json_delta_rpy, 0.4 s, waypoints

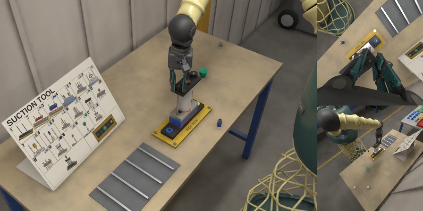R 602 -113 242, -1 0 -100, 100 7 0, 25. Base. Camera 521 848 1058, 11 -71 -69, -99 -16 1

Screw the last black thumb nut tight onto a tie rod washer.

{"arm": {"position": {"x": -2.0, "y": 0.3, "z": 0.8}, "rotation": {"roll": -0.1, "pitch": -0.2, "yaw": -52.0}, "grip": 0.21}}
